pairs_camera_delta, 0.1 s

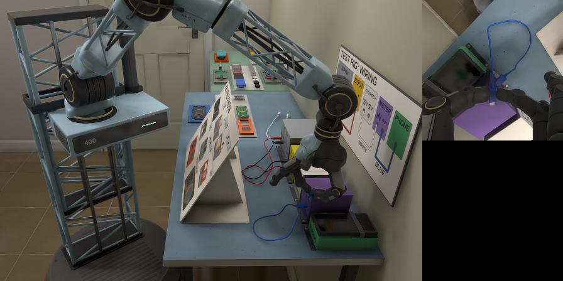R 266 139 938, -5 85 52, -72 -39 57, 8, tips 0 -16 158, 30 100 174, 0 15 161, -30 101 173. Base. Camera 683, 1 -87 -49

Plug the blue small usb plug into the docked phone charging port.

position x=+0 y=+1 z=+0 grip=-1 thumb thumb_x=+0 thumb_y=+0 thumb_z=+0 index index_x=+0 index_y=+0 index_z=+0 middle middle_x=+0 middle_y=-1 middle_z=+0 ring ring_x=+0 ring_y=+0 ring_z=+0 | base forward=+0 left=+0 turn_left=+0.0
